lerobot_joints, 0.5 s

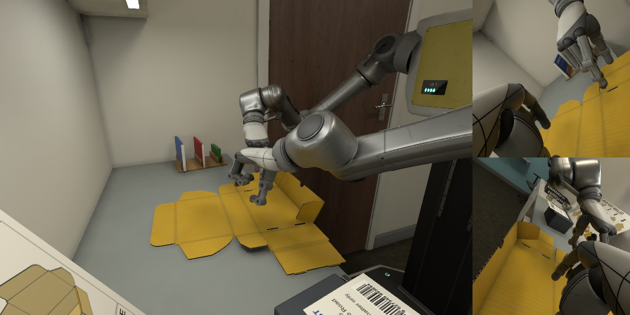R joints 30 32 -18 108 68 -80 -30, 622 -156 74, 7 13 -99, 30 94 14, 50, tips 11 6 134, 16 97 135, 6 47 80, -11 43 71. L joints 73 41 -94 90 35 -8 39, 721 -23 89, 28 -26 -92, -34 87 -35, 25, tips 15 -22 122, 17 -79 124, 7 -47 80, -11 -44 72. Torso joints 766. Base. Camera 892 441 343, -30 -90 -32, -95 32 -2
{"right_j1.pos": 29.7, "right_j2.pos": 32.5, "right_j3.pos": -18.3, "right_j4.pos": 108.0, "right_j5.pos": 68.4, "right_j6.pos": -79.9, "right_j7.pos": -29.9, "right_grip.pos": 48, "right_thumb_x.pos": 11.3, "right_thumb_y.pos": 6.0, "right_thumb_z.pos": 133.6, "right_index_x.pos": 16.4, "right_index_y.pos": 97.1, "right_index_z.pos": 135.2, "right_middle_x.pos": 6.5, "right_middle_y.pos": 47.3, "right_middle_z.pos": 80.4, "right_ring_x.pos": -10.7, "right_ring_y.pos": 43.5, "right_ring_z.pos": 71.3, "left_j1.pos": 73.4, "left_j2.pos": 41.2, "left_j3.pos": -94.2, "left_j4.pos": 90.1, "left_j5.pos": 35.4, "left_j6.pos": -7.7, "left_j7.pos": 38.7, "left_grip.pos": 24, "left_thumb_x.pos": 15.0, "left_thumb_y.pos": -22.4, "left_thumb_z.pos": 122.3, "left_index_x.pos": 16.7, "left_index_y.pos": -79.2, "left_index_z.pos": 123.6, "left_middle_x.pos": 6.8, "left_middle_y.pos": -47.0, "left_middle_z.pos": 80.0, "left_ring_x.pos": -10.7, "left_ring_y.pos": -43.6, "left_ring_z.pos": 71.9, "t1.pos": 765.5, "forward.pos": 0.0, "left.pos": 0.0, "turn_left.pos": 0.0}

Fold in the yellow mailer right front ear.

{"right_j1.pos": 17.1, "right_j2.pos": 32.2, "right_j3.pos": -9.8, "right_j4.pos": 121.8, "right_j5.pos": 56.3, "right_j6.pos": -74.3, "right_j7.pos": -14.0, "right_grip.pos": 36, "right_thumb_x.pos": 13.3, "right_thumb_y.pos": 14.7, "right_thumb_z.pos": 126.0, "right_index_x.pos": 16.4, "right_index_y.pos": 86.9, "right_index_z.pos": 127.6, "right_middle_x.pos": 6.5, "right_middle_y.pos": 47.3, "right_middle_z.pos": 80.3, "right_ring_x.pos": -10.7, "right_ring_y.pos": 43.5, "right_ring_z.pos": 71.2, "left_j1.pos": 99.7, "left_j2.pos": 33.9, "left_j3.pos": -126.4, "left_j4.pos": 95.4, "left_j5.pos": 51.1, "left_j6.pos": 4.0, "left_j7.pos": 41.1, "left_grip.pos": 30, "left_thumb_x.pos": 14.9, "left_thumb_y.pos": -17.5, "left_thumb_z.pos": 123.3, "left_index_x.pos": 16.5, "left_index_y.pos": -84.0, "left_index_z.pos": 124.7, "left_middle_x.pos": 6.0, "left_middle_y.pos": -47.0, "left_middle_z.pos": 80.2, "left_ring_x.pos": -10.8, "left_ring_y.pos": -43.6, "left_ring_z.pos": 71.3, "t1.pos": 764.2, "forward.pos": 0.1, "left.pos": 0.0, "turn_left.pos": 0.0}
